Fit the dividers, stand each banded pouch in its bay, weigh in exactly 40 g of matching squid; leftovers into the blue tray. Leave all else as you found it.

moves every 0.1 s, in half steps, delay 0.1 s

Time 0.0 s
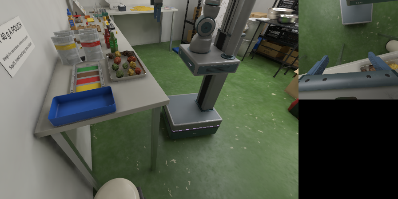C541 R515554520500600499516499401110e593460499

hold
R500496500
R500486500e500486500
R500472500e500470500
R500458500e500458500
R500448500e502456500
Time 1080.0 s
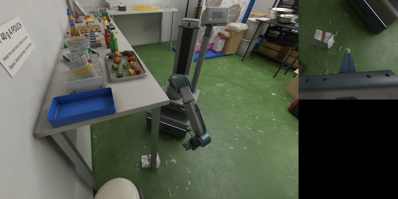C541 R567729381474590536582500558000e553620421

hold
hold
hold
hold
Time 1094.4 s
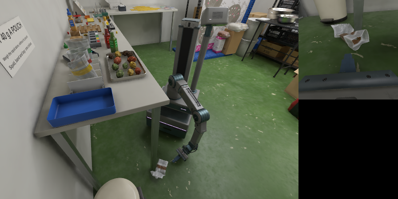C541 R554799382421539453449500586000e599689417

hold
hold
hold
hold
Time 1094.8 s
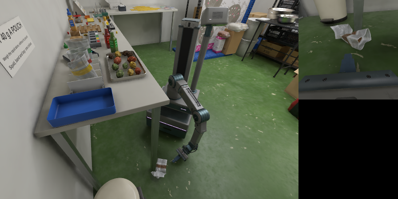C541 R554799382421539453449500586000e599689417

hold
hold
hold
hold
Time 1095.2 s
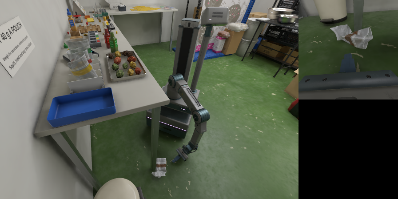C541 R554799382421539453449500586000e599689417

hold
hold
hold
hold
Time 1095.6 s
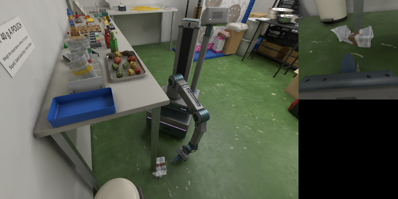C541 R554799382421539453449500586000e599689417

hold
hold
hold
hold
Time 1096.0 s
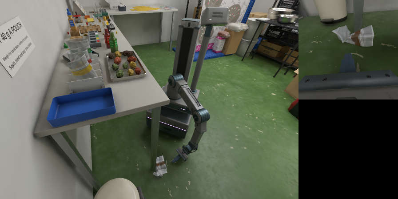C541 R554799382421539453449500586000e599689417

hold
hold
hold
hold
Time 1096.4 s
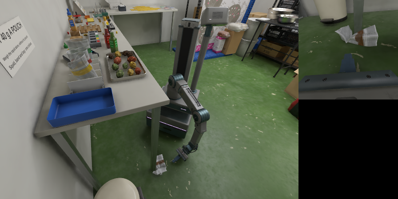C541 R554799382421539453449500586000e599689417

hold
hold
hold
hold
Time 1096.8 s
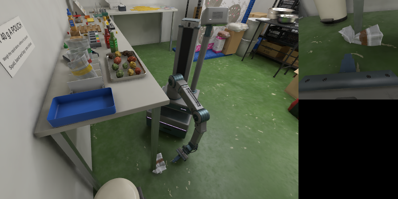C541 R554799382421539453449500586000e599689417

hold
hold
hold
hold
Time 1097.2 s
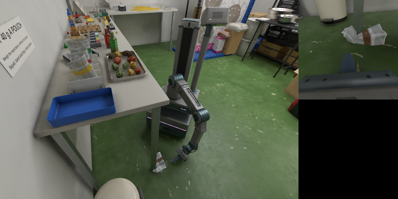C541 R554799382421539453449500586000e599689417

hold
hold
hold
hold
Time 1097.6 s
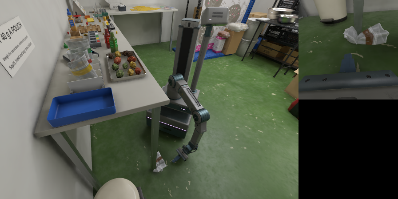C541 R554799382421539453449500586000e599689417

hold
hold
hold
hold
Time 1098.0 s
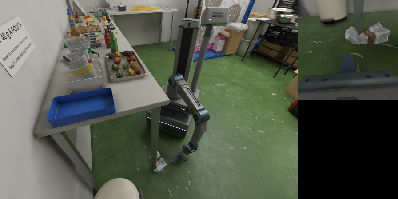C541 R554799382421539453449500586000e599689417

hold
hold
hold
hold
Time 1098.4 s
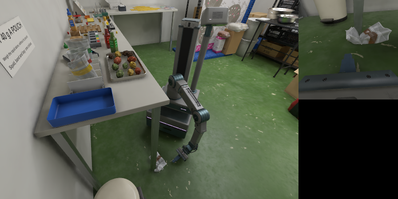C541 R554799382421539453449500586000e599689417

hold
hold
hold
hold
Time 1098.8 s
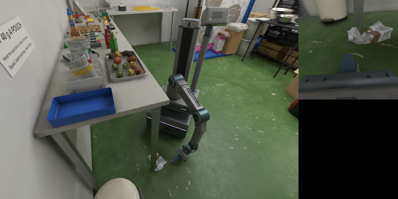C541 R554799382421539453449500586000e599689417

hold
hold
hold
hold
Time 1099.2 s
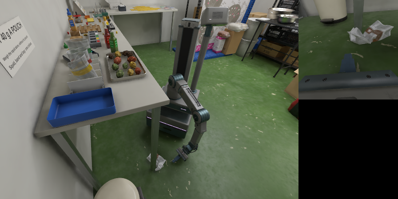C541 R554799382421539453449500586000e599689417

hold
hold
hold
hold
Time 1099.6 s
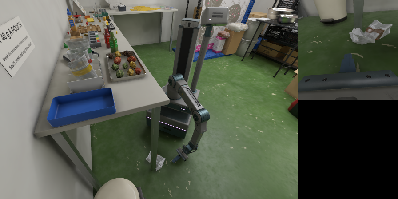C541 R554799382421539453449500586000e599689417

hold
hold
hold
hold
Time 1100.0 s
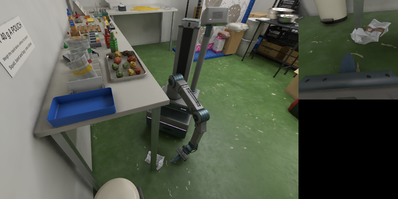C541 R554799382421539453449500586000e599689417

hold
hold
hold
hold
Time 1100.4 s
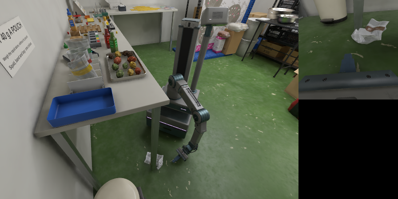C541 R554799382421539453449500586000e599689417

hold
hold
hold
hold
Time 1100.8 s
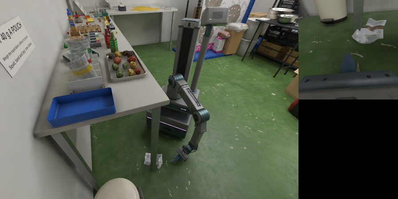C541 R554799382421539453449500586000e599689417

hold
hold
hold
hold
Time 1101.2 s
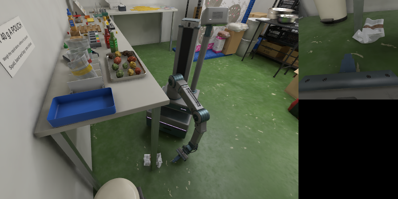C541 R554799382421539453449500586000e599689417

hold
hold
hold
hold
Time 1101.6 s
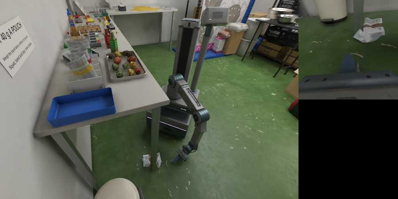C541 R554799382421539453449500586000e599689417

hold
hold
hold
hold
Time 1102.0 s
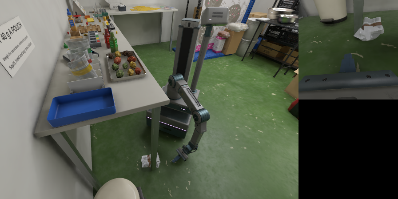C541 R554799382421539453449500586000e599689417

hold
hold
hold
hold
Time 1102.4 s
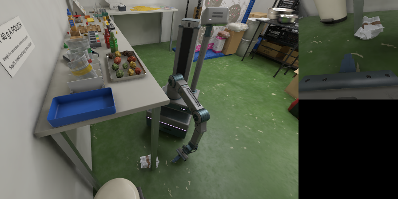C541 R554799382421539453449500586000e599689417

hold
hold
hold
hold
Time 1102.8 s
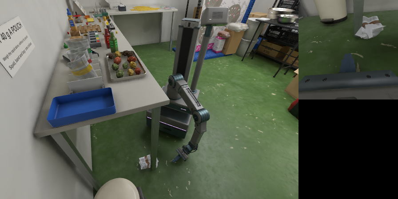C541 R554799382421539453449500586000e599689417

hold
hold
hold
hold
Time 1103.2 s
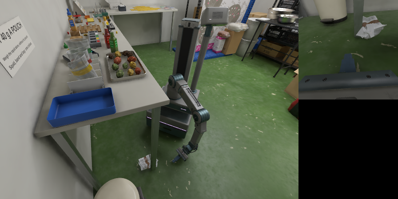C541 R554799382421539453449500586000e599689417

hold
hold
hold
hold
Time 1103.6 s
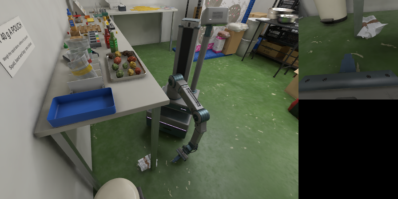C541 R554799382421539453449500586000e599689417

hold
hold
hold
hold
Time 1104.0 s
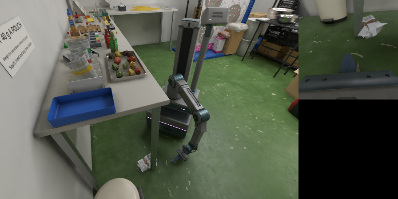C541 R554799382421539453449500586000e599689417

hold
hold
hold
hold
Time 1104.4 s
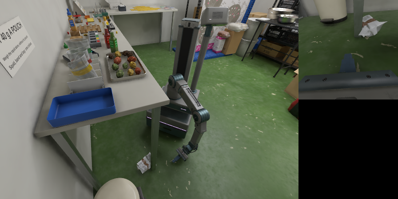C541 R554799382421539453449500586000e599689417

hold
hold
hold
hold
